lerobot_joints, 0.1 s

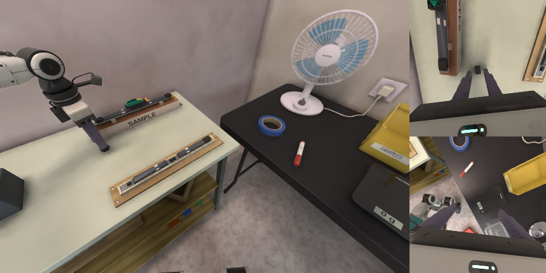R joints 140 -11 100 89 41 93 105, 342 -487 300, 0 0 -100, 0 -100 0, 128. L joints 105 51 -111 83 101 -82 -13, 522 339 45, 0 0 -100, -68 -74 0, 37. Torso joints 249. Base. Camera 150 -4 439, 69 -4 -72, -5 -100 0
{"right_j1.pos": 140.1, "right_j2.pos": -10.9, "right_j3.pos": 99.7, "right_j4.pos": 88.7, "right_j5.pos": 41.1, "right_j6.pos": 93.0, "right_j7.pos": 105.3, "right_grip.pos": 100, "left_j1.pos": 105.2, "left_j2.pos": 50.9, "left_j3.pos": -111.1, "left_j4.pos": 83.4, "left_j5.pos": 100.6, "left_j6.pos": -82.1, "left_j7.pos": -12.5, "left_grip.pos": 29, "t1.pos": 248.7, "forward.pos": 0.0, "left.pos": 0.0, "turn_left.pos": 0.0}

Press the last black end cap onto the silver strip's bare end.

{"right_j1.pos": 140.1, "right_j2.pos": -10.9, "right_j3.pos": 99.7, "right_j4.pos": 88.7, "right_j5.pos": 41.1, "right_j6.pos": 93.0, "right_j7.pos": 105.3, "right_grip.pos": 100, "left_j1.pos": 103.9, "left_j2.pos": 51.1, "left_j3.pos": -111.3, "left_j4.pos": 83.7, "left_j5.pos": 99.9, "left_j6.pos": -80.8, "left_j7.pos": -11.8, "left_grip.pos": 29, "t1.pos": 248.7, "forward.pos": -0.1, "left.pos": 0.0, "turn_left.pos": 0.0}
